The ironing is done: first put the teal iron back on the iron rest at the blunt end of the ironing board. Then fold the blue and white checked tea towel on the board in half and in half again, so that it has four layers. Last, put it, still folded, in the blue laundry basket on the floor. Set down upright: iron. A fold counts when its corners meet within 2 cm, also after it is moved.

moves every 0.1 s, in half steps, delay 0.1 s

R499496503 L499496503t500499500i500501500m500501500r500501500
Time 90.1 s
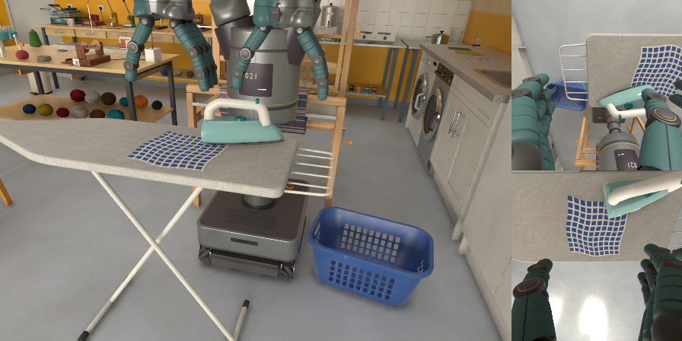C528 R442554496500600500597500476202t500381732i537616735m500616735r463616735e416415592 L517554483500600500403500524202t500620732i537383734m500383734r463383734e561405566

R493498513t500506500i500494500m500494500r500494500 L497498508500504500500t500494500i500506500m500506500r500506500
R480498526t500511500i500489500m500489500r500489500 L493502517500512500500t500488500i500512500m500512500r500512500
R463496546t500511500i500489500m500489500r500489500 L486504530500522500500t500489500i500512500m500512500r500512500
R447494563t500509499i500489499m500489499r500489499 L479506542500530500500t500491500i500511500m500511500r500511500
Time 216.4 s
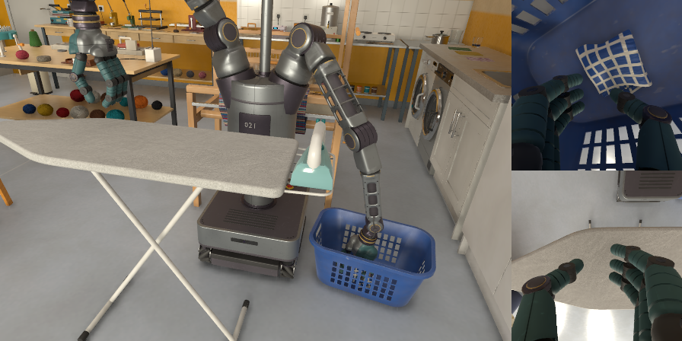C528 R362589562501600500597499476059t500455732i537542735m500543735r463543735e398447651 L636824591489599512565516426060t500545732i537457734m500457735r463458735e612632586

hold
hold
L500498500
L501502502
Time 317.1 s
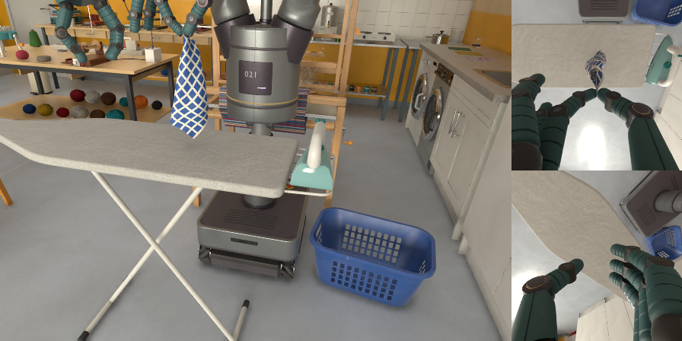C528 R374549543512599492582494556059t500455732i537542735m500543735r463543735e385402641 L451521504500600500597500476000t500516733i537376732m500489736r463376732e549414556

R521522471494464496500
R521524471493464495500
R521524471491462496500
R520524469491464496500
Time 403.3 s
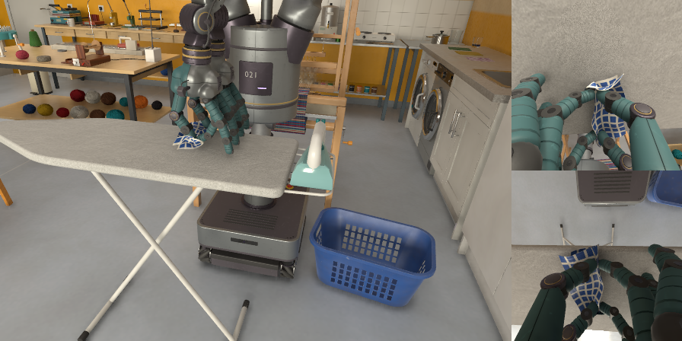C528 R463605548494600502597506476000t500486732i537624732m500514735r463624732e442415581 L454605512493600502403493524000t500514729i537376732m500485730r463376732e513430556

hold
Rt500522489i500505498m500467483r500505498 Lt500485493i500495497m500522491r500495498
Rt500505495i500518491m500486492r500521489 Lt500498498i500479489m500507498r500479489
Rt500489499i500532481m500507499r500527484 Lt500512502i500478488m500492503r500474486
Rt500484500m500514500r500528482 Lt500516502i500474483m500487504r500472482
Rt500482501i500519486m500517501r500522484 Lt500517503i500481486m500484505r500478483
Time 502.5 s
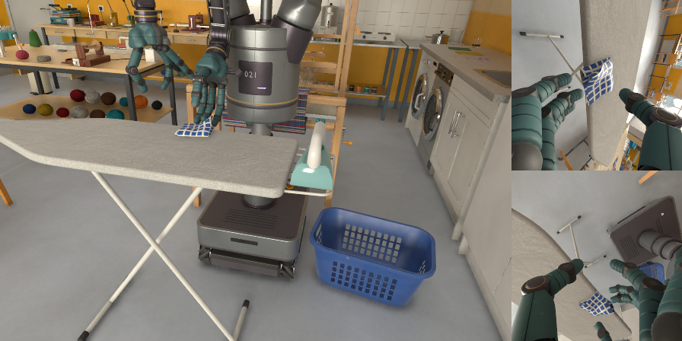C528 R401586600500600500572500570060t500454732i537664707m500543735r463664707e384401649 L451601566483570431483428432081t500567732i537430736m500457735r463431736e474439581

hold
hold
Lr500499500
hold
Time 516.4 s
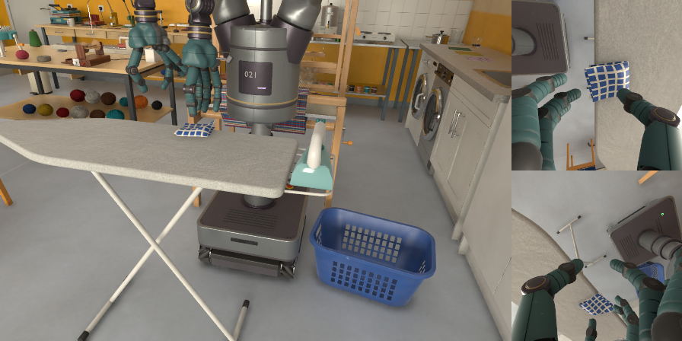C528 R401586600500600499572500570060t500454732i537664707m500543735r463664707e384401650 L449595559498599489476489404083t500563732i537423735m500451735r463422735e515417564

L475496473525500496500
L477498473523500497500
L479500473523500497500
L479500473522500495500
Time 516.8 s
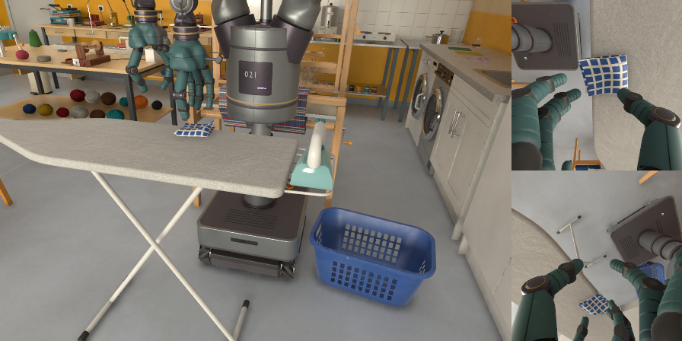C528 R401586600500600499572500570060t500454732i537664707m500543735r463664707e384400650 L444595553502600507476507403083t500563732i537423735m500451735r463422735e523430552

L483506480521498496500
L490516489512498498500
L499520498506500499500
L504512503
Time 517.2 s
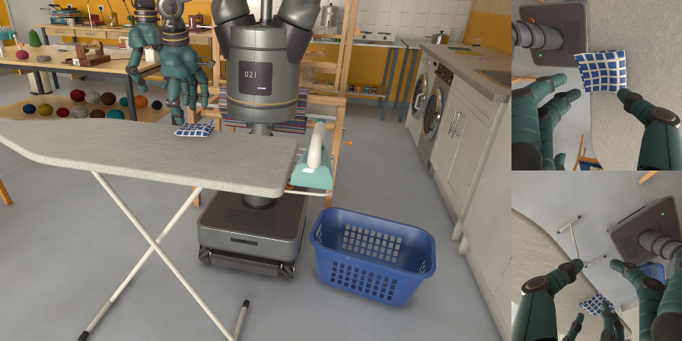C528 R401587600500600499572500570060t500454732i537664707m500543735r463664707e385400650 L441597550504598518477518405083t500563732i537423735m500451735r463422735e523441546

L504502503
hold
hold
hold
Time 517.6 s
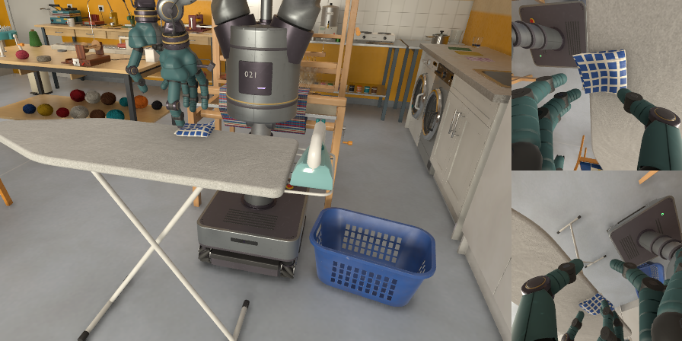C528 R401586600500600499572500570060t500454732i537664707m500543735r463664707e384400650 L441598550504598517476518405083t500563732i537423735m500451735r463422735e523441546

L513498520495500503500
L520498539488500504500
L527498556484500504500
L527498556484500504500
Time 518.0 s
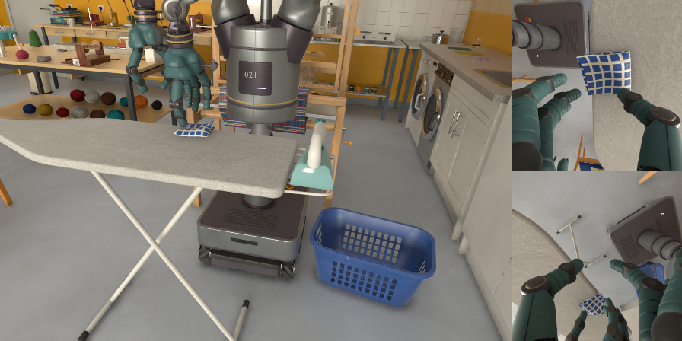C528 R401587600500600500572500570060t500454732i537664707m500543735r463664707e384401650 L443598556502599511476511404083t500563732i537423735m500451735r463422735e522434550

L525506552484500504500
L521514545486500503500
L518520540489500501500
L517520532491500500500
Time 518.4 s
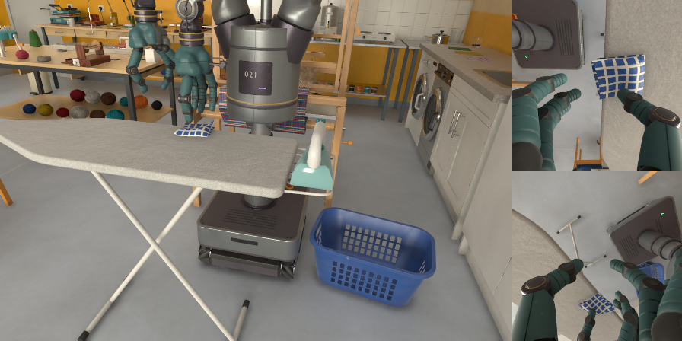C528 R401587600500600500572500570060t500454732i537664707m500543735r463664707e384401650 L447601565499600501477500403083t500563732i537423735m500451735r463422735e514425559

L514518522494500501500
L509516513496500500500
L505514506
L505514504
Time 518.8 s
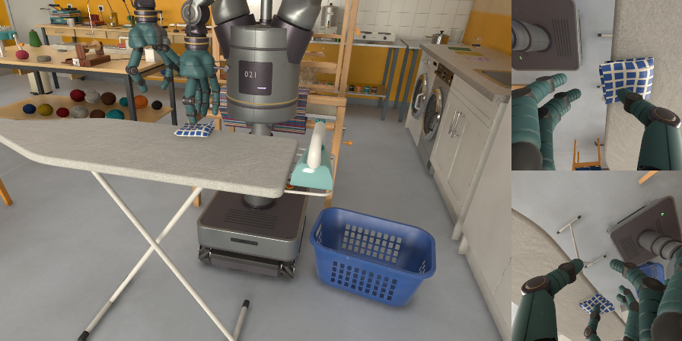C528 R401586600500600500572500570060t500454732i537664707m500543735r463664707e384401649 L449605568499600497477497403083t500563732i537423735m500451735r463422735e509423563

L504508503
hold
hold
hold
L503498501
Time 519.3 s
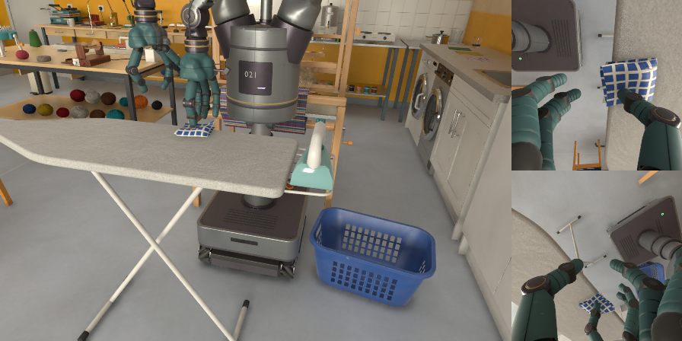C528 R401586600500600500572500570060t500454732i537664707m500543735r463664707e384401650 L449607568499600497477497403083t500563732i537423735m500451735r463422735e507424563

L503500501
hold
hold
hold
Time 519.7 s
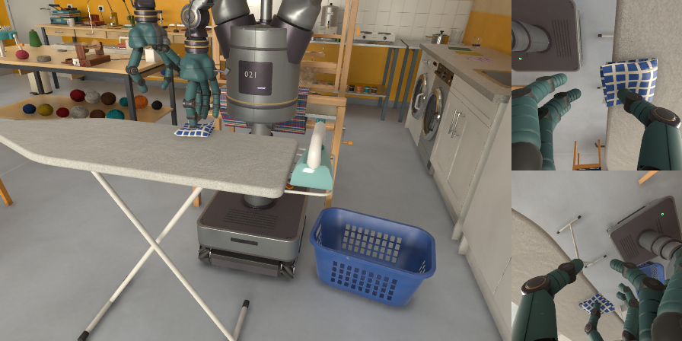C528 R401587600500600500572500570060t500454732i537664707m500543735r463664707e384401650 L449607568499600497477497403083t500563732i537423735m500451735r463422735e507425562

hold
L501498502
L501500502
hold
hold
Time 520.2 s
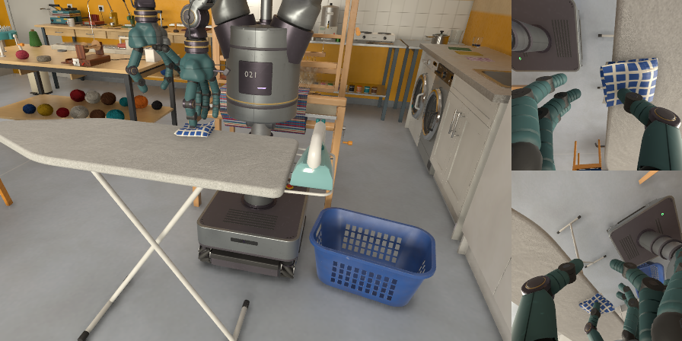C528 R401586600500600500572500570060t500454732i537664707m500543735r463664707e384401650 L449608568499600497477497403083t500563732i537423735m500451735r463422735e507425562

hold
hold
L503498501
L503500501
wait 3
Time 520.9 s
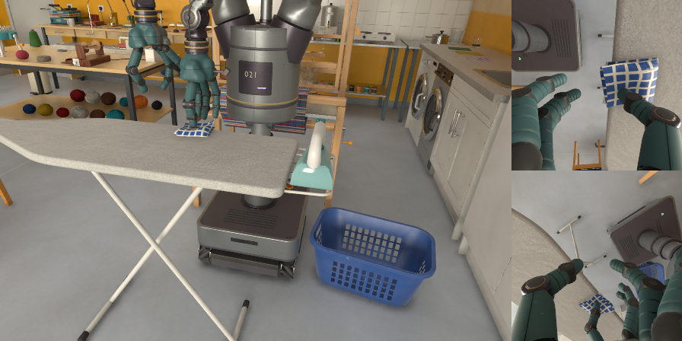C528 R401586600500600500572500570060t500454732i537664707m500543735r463664707e384401650 L449608568499600497477497403083t500562732i537423735m500451735r463422735e507425563

L506498503
L512498505
L514498506
L513498507
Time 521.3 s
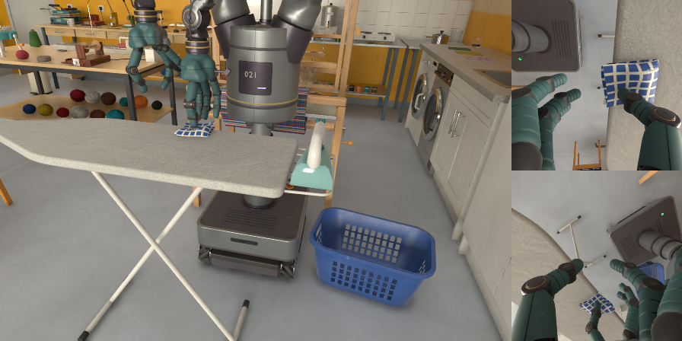C528 R401587600500600500572500570060t500454732i537664707m500543735r463664707e384401650 L450608569499600497477497403083t500563732i537423735m500451735r463422735e507425563

L509498504
L506498503500500500500
hold
hold
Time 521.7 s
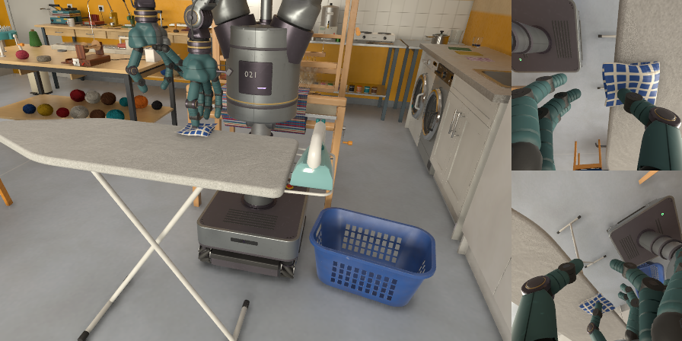C528 R401587600500600500572500570060t500454732i537664707m500543735r463664707e384401650 L451608569499600497476496403083t500563732i537423735m500451735r463422735e507424563

hold
hold
hold
L504500503
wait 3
L503484501
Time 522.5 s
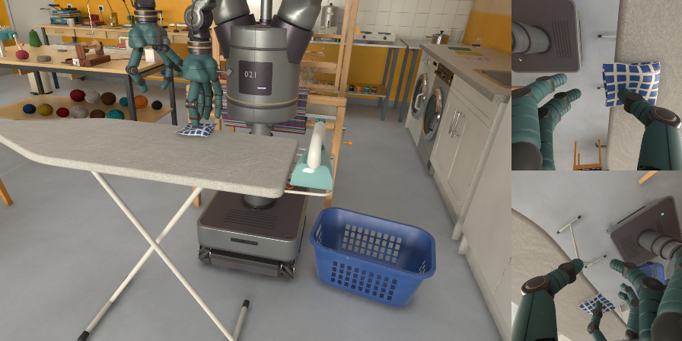C528 R401586600500600500572500570060t500454732i537664707m500543735r463664707e384401650 L451608569499600497476496403084t500563732i537423735m500451735r463422735e506424564

L503470501500500500500
L503462501496500502500
L503466501492500502500
L501478502
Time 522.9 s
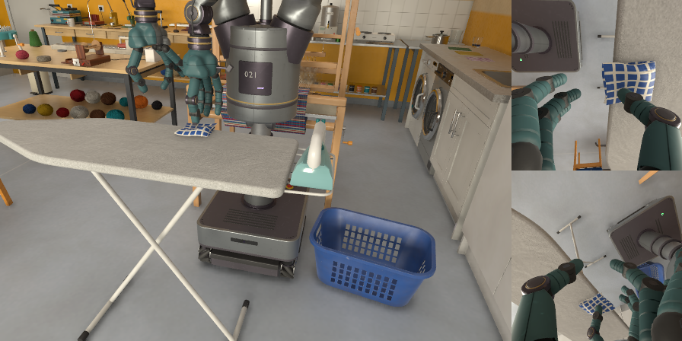C528 R401587600500600500572500570060t500454732i537664707m500543735r463664707e384401650 L451604569498600496476495403084t500563732i537423735m500451735r463422735e509420565

L501488502496500500500
hold
hold
L503498501
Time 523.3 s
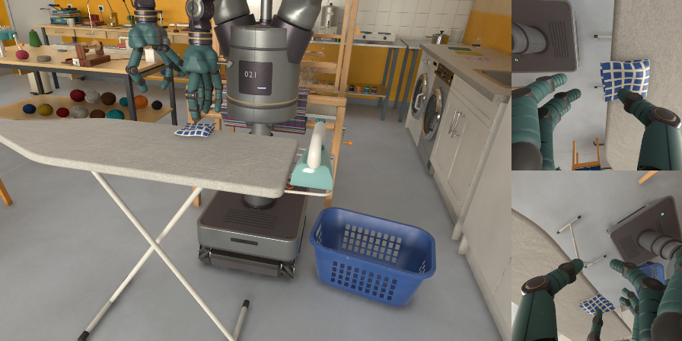C528 R401587600500600500572500570060t500454732i537664707m500543735r463664707e384401650 L451601569498600492476492403084t500563732i537423735m500451735r463422735e507417569

L503498501494500501500t500494500i500505500m500505500r500506500e485500510
L503498501482500505500t500489500i500511500r500511500e462490535
L504500503474500507500t500488500i500512500m500505500r500512500e449488549
L504498507470500507500t500488500i500512500m500503500r500512500e443496547
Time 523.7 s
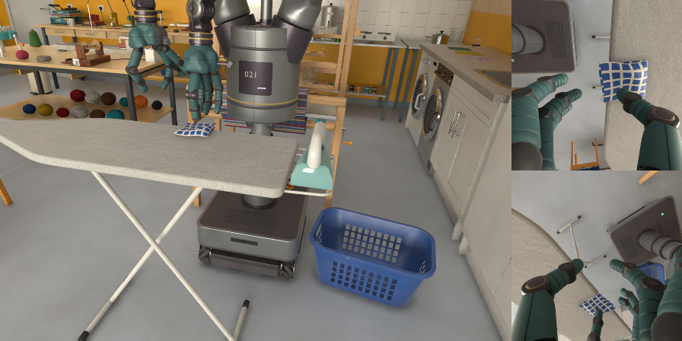C528 R401586600500600500572500570060t500454732i537664707m500543735r463664707e384401650 L451602568496599486477485404073t500556732i537430735m500455735r463430735e502415574

L505498504467500506500t500495500i500512500r500512500e446508535
L501498502465500507500t500495500i500512500r500512500
L500502500466500508500t500496500i500512500r500512500
L501502502466502508500i500512500r500512500
